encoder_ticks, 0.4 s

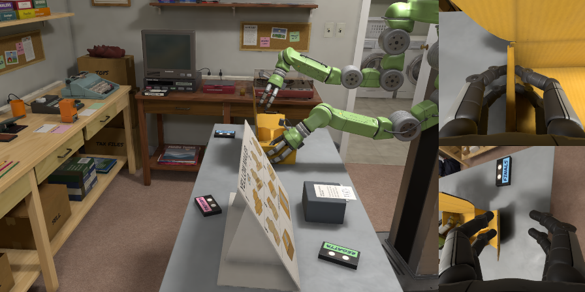R joints 15 -5 82 34 60 -106 124, 638 -227 1007, 46 34 -82, -7 -91 -42, 60, tips 19 -38 147, 18 38 147, -18 39 147, -18 -37 146. L joints -6 -13 58 58 14 -65 106, 679 145 913, 74 -3 -67, -12 -99 -8, 3, tips 19 9 144, 18 -10 145, -18 -8 143, -18 11 144. Torso joints 718. Base. Camera 961 1432 1522, -6 -91 -40, -100 6 1
2216,1992,2981,2440,2734,837,3459,60,19,-38,147,18,38,147,-18,39,147,-18,-37,146,1977,1905,2704,2708,2209,1314,3251,3,19,9,144,18,-10,145,-18,-8,143,-18,11,144,718,0,0,2048

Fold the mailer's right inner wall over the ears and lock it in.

2227,1985,2907,2470,2713,893,3402,60,19,-38,147,18,38,147,-18,39,147,-18,-38,146,1964,1889,2707,2702,2157,1356,3266,0,18,-16,128,18,30,116,-18,26,118,-18,-29,116,716,0,0,2048
